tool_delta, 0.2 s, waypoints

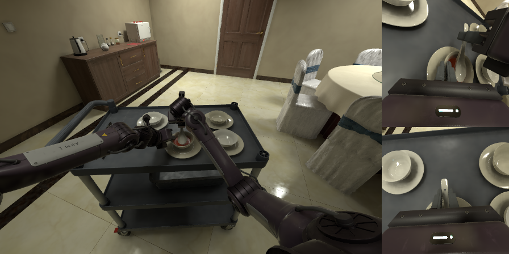R -47 442 596, -5 79 62, 100 0 8, 14. L -90 477 520, 41 63 66, 87 -49 -8, 4. Camera 1383, 0 62 79, 100 0 0

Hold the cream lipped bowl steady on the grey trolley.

R491500504500500500495 L500500500500500500496
